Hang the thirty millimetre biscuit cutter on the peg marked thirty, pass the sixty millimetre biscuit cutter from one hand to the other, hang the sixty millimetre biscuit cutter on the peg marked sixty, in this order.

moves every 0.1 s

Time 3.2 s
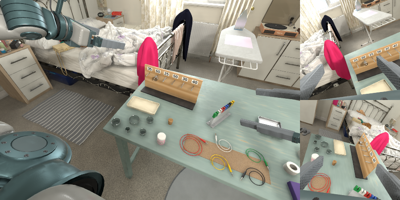C543 R584583332438539568562471573128e633622231 L463550391548541577580517442128e362522296

R502502500 L503501500500500500460
L507505503498500501460
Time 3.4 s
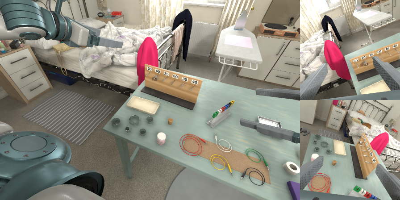C543 R584583332438539568562471573128e633622231 L463550391548541577579517442096e362522296

L512513508496499502460
L519523516493498503464
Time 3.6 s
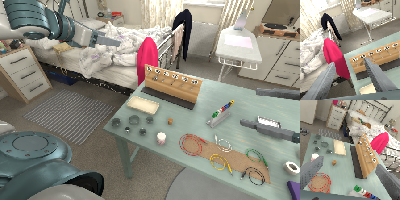C543 R584583332438539568562471573128e633623231 L464552393547544577580516442057e363522299

L526534523490497504500
L533542529487497505500e518524558
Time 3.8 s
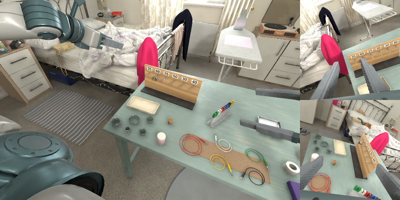C543 R584583332438539568562471573128e633623231 L468558397545550575580515442052e365524307

L538546532486497505500e523546569
L536541528487497505500e525562566
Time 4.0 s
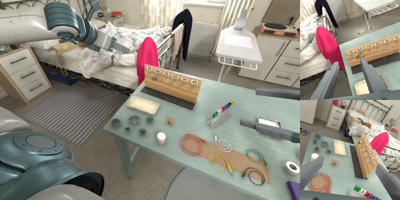C543 R583583332438539568562471573128e633623231 L474566402542557571581512443052e370532321

L530532522490498504500e523564551
L523523517492498503500
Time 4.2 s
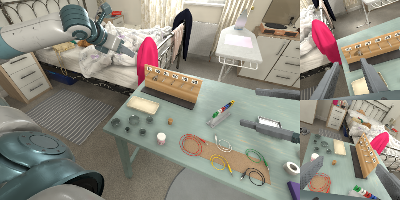C543 R583583332438539568562471573128e633622230 L477572405540562567581510443052e375547333

L518519514494497502500e521548525
L516519513494497502500e519541519
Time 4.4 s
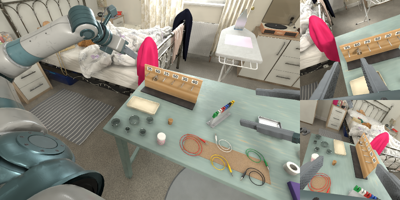C543 R583583332438539568562471573128e633622231 L479574407539565566582509443052e381560340

L518525516492496503500e524538520
L523533522489496505500e533533524
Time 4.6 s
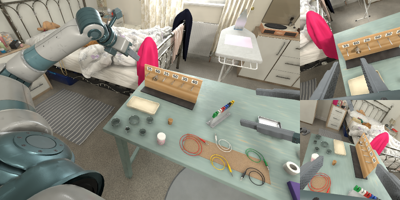C543 R584583332438539568562471573128e633622231 L482579410536569563583507444052e388570346

R502502501 L529541527487495506500
L533546529485495506500
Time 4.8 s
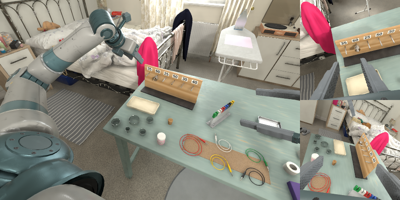C543 R584583332438539568562471573128e633623231 L487586415532575558584506446052e397576352

L535548529484496506500
L535548530484496506500
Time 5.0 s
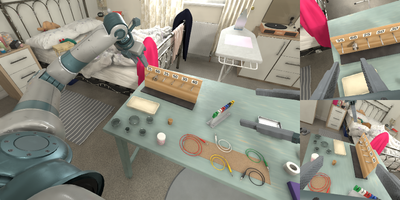C543 R583583332438539568562471573128e632622230 L493594420528581551585503447052e408581357

L534548530485496506500
L533548530486495506500
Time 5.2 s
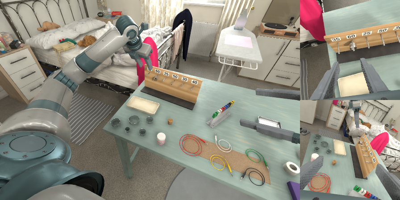C543 R583583332438539568562471573128e632622230 L498602425524587544586502449052e418585362

L532548530488496505500
L528547529491497504500
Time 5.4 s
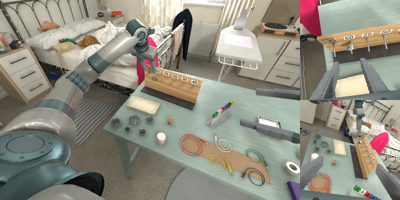C543 R583583332438539568562471573128e632622230 L502607429521590539587501451052e427587364

L523543526494498502500
L516534521
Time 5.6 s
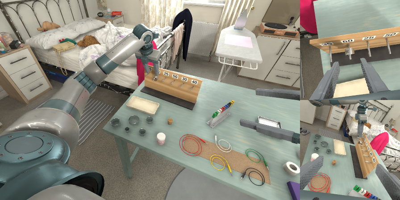C543 R583583332438539568562471573128e632622230 L507616434519592534588500452052e434588366

L510524514499499500500
hold
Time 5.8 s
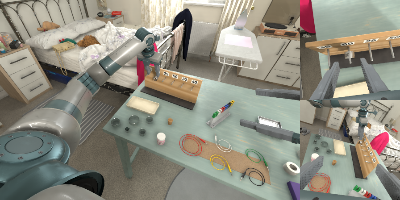C543 R583583332438539568562471573128e632622230 L508620436518592534588500452052e437590366

L503507503
hold
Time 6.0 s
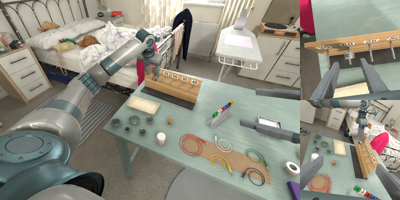C543 R583583332438539568562471573128e632622230 L509621437519592534588500452052e437590366

hold
hold
hold
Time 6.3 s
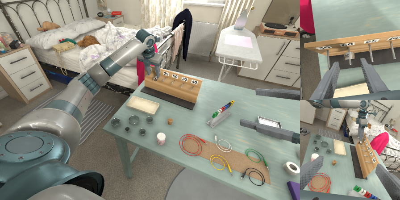C543 R583583332438539568562471573128e632622230 L509621437519592534588500452052e437590366

hold
hold
L502502501
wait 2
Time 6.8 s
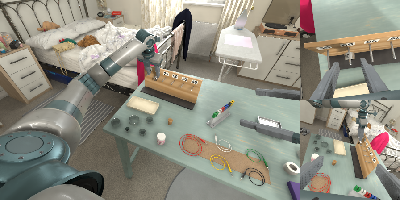C543 R583583332438539568562471573128e632622230 L509621437519592534588500452052e437590366

hold
L505509505
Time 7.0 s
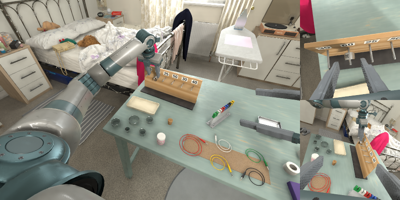C543 R583583332438539568562471573128e632622230 L509621437519592534588500452052e437590366

L507517510
L510526514500501500500
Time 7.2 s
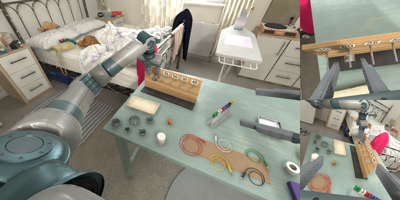C543 R583583332438539568562471573128e632623231 L510624439519592534588500452052e438591366

L510529515
L509528513
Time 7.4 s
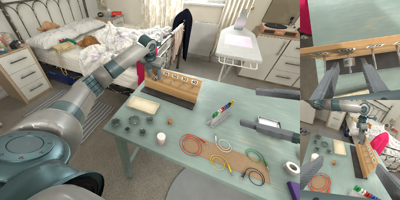C543 R583583332438539568562471573128e632622230 L511629441519592533588499452052e440592366

L506523510
L504515506
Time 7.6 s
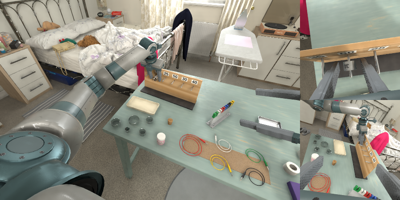C543 R583583332438539568562471573128e632622230 L512633443519592534588500452052e442594366

hold
hold
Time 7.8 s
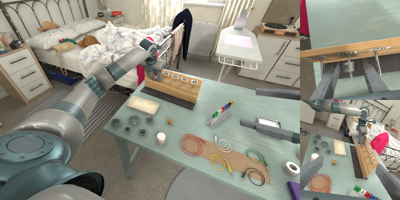C543 R583583332438539568562471573128e632622230 L512634443519592534588500452052e442594366

hold
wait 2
L502501500500500500471
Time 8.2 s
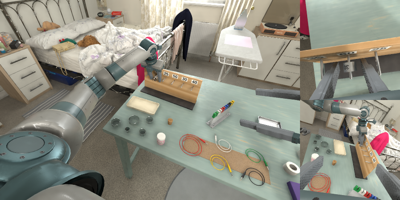C543 R583583332438539568562471573128e632622230 L512634443519592534588500452052e442594366

hold
hold
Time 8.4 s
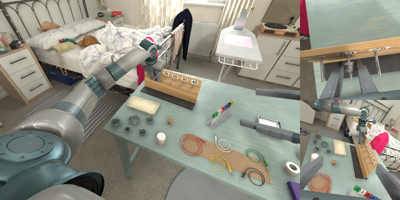C543 R583583332438539568562471573128e632622230 L512634443519592534588500452029e442594365

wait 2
L501498500500500501492
L499494497
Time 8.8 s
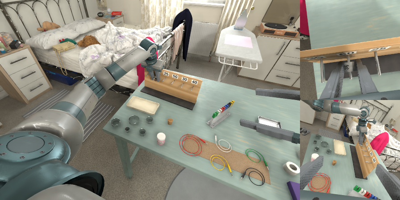C543 R583583332438539568562471573128e632622230 L512633443519592534588500452029e442594366

L495493488
L489496477500500500500
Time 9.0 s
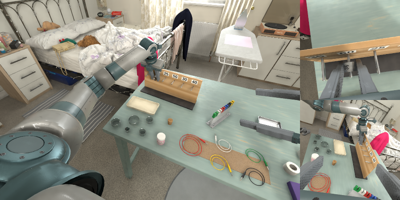C543 R583583332438539568562471573128e632622230 L512632442519592534588500452029e441594365

L487499464
L491499456e461509486
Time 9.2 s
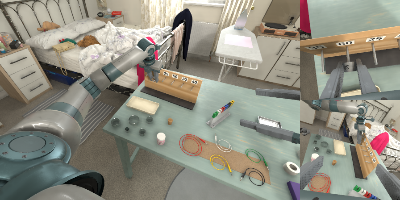C543 R583583332438539568562471573128e632622230 L509631437519592535588500452029e436595364

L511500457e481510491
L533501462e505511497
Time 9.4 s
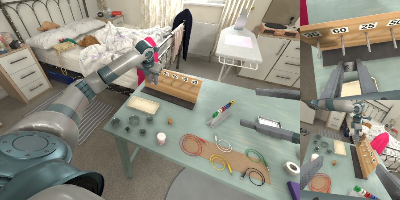C543 R583583332438539568562471573128e633622231 L509631429519592535588500452029e432596362

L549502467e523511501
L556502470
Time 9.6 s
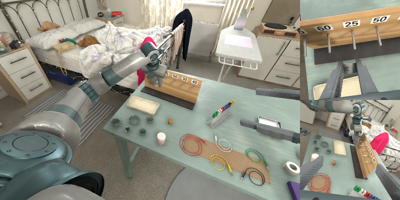C543 R583583332438539568562471573128e633622231 L516631423519592534588500452029e437598363

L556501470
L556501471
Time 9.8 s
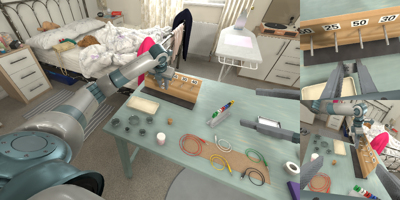C543 R583583332438539568562471573128e632622230 L523631419519592534588500452029e444600363

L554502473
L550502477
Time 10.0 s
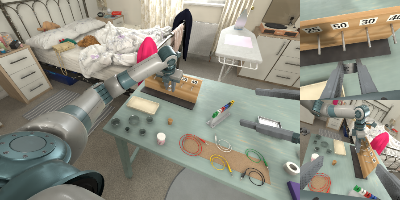C543 R583583332438539568562471573128e632622231 L535631413519592534588500452029e452601364

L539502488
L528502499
